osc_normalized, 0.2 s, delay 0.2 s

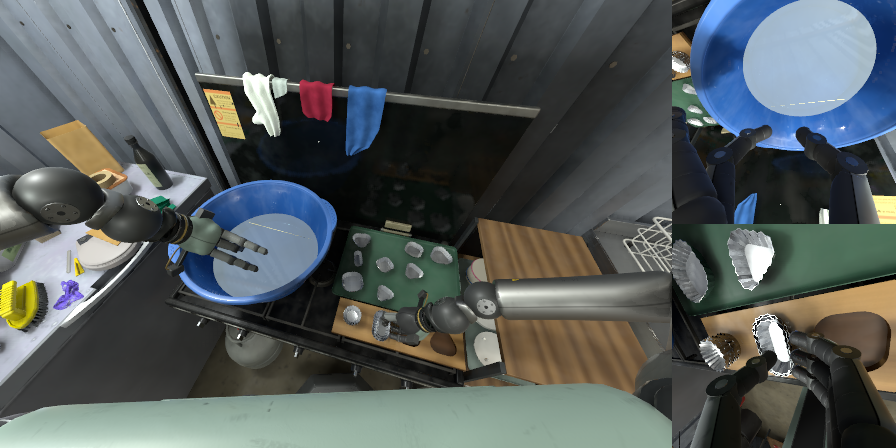R 324 -178 750, 16 37 -92, -39 -83 -40, 15, tips 0 -17 145, 23 16 147, 0 15 147, -23 16 147. L 475 252 1005, 41 -28 -87, 57 82 1, 27, tips 0 23 145, 23 -102 129, 0 -21 146, -23 -103 129. Base. Head -2 50. Camera 130 -2 1479, 64 -2 -77, -3 -100 0

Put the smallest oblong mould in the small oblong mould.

[0.165, 0.014, 0.101, -0.027, -0.001, 0.069, 0.53, 0.000, -0.039, 0.000, 0.000, 0.040, 0.000, 0.000, 0.040, 0.000, 0.000, 0.040, 0.000, -0.002, -0.001, 0.001, 0.000, 0.000, 0.000, 0.57, 0.000, 0.000, 0.000, 0.000, 0.000, 0.000, 0.000, 0.000, 0.000, 0.000, 0.000, 0.000, 0.000, 0.000, 0.000, 0.000, 0.000]
